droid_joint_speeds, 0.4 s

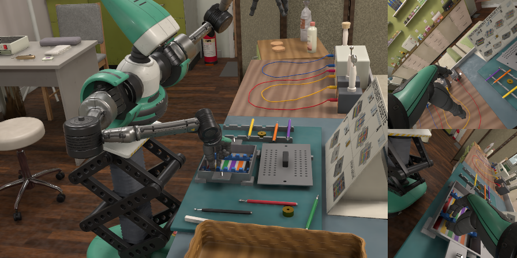R joints 123 75 -110 116 124 -68 -66, 428 -208 38, 3 -2 -100, -15 99 -3, 18, tips 15 30 124, 24 63 126, 6 64 125, -10 41 66, -22 39 59. L joints 140 56 -68 91 89 -111 35, 480 280 410, 0 0 -100, -100 0 0, 96, tips 15 12 123, 21 -106 124, 4 -106 125, -13 -107 122, -28 -104 102. Torso joints 148. Base. Camera 893 -1366 765, -37 82 -43, 92 38 -8

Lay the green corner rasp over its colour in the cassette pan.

[0.10, -0.01, 0.16, -0.03, 0.10, -0.19, 0.11, 0.82, 0.000, 0.000, 0.000, 0.000, 0.000, 0.000, 0.000, 0.000, 0.000, 0.000, 0.000, 0.000, 0.002, 0.000, -0.001, 0.00, 0.00, 0.00, 0.00, 0.00, 0.00, 0.00, 0.00, 0.000, 0.000, 0.000, 0.000, 0.000, 0.000, 0.000, 0.000, 0.000, 0.000, 0.000, 0.000, 0.000, 0.000, 0.000, 0.000, 0.000, 0.000, 0.000]
